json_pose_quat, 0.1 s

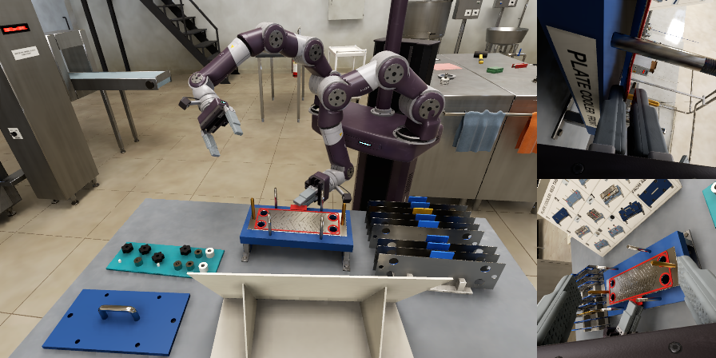R 595 -102 297, 21 81 -54, 46 -57 -68, 93. L 458 57 94, 99 4 -11, 11 7 99, 10. Base. Camera 1003 587 651, -54 -66 -52, -76 65 -4
{"right": {"position": [0.595, -0.102, 0.297], "rotation": [0.434, -0.862, -0.164, -0.205], "gripper": 0.093}, "left": {"position": [0.458, 0.057, 0.094], "rotation": [0.476, 0.497, 0.555, 0.466], "gripper": 0.010}, "base": [0.000, 0.000, 0.000]}

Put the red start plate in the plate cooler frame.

{"right": {"gripper": 0.094}, "left": {"position": [0.452, 0.041, 0.097], "rotation": [0.478, 0.500, 0.553, 0.464]}}
